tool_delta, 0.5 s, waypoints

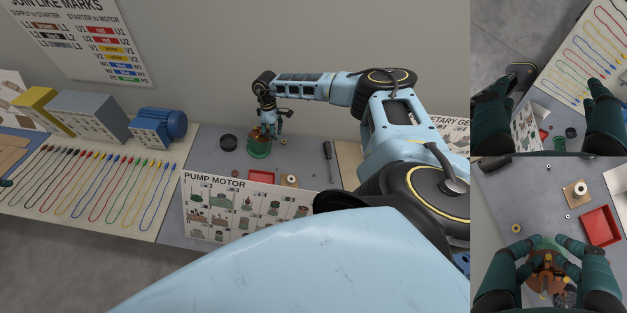R 165 531 455, 30 94 -17, -53 1 -85, 18, tips 18 -17 131, 19 17 131, -19 18 131, -19 -18 131. L -495 330 75, 0 100 0, -44 0 90, 112, tips 19 66 131, 19 -66 131, -19 -66 131, -19 66 131. Base. Head -26 57. Camera 684, 0 84 54, 100 0 0

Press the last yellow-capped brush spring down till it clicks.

R500500500500500500483t500510500i500492500m500492500r500510500 L500500500 B500500500 E501500
